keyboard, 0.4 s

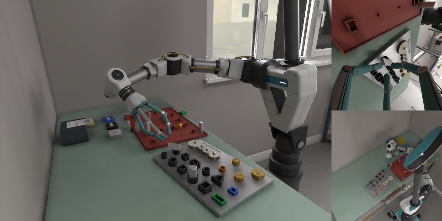R -24 382 763, 63 71 -32, 63 -71 -32, 24, tips 0 -19 200, 16 9 200, -16 9 200. Base. Camera 1301, -2 34 94, 100 5 0

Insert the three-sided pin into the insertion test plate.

> d8 f15 s4
